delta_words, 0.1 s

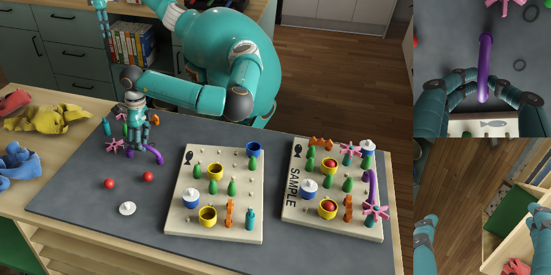R -447 604 1441, 0 100 -1, 28 -1 -96, 126, tips 0 -75 146, 12 74 147, -12 74 147. L -218 732 826, -1 100 -7, 32 7 95, 11, tips 0 15 145, 12 -13 146, -12 -13 147. Base. Camera 1661, -1 65 76, 100 2 0

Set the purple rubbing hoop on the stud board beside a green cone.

L up 11 close 11t500473485i500521490m500522489
